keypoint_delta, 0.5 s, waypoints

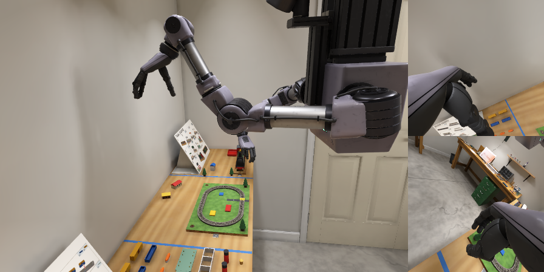R 238 599 1399, 1 100 0, 31 0 -95, 34, tips 15 22 124, 23 71 126, 5 71 126, -11 40 66, -27 37 59. L -171 122 884, 0 100 0, 100 0 -5, 96, tips 15 12 123, 26 -105 124, 5 -106 125, -16 -106 122, -40 -102 103. Base. Camera 1606, -2 30 95, 100 5 0

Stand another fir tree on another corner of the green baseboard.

R499500499502500495498499503t500500500i500500500m500500500r500500500l500500499 L500500500500501499500501499 B461376620
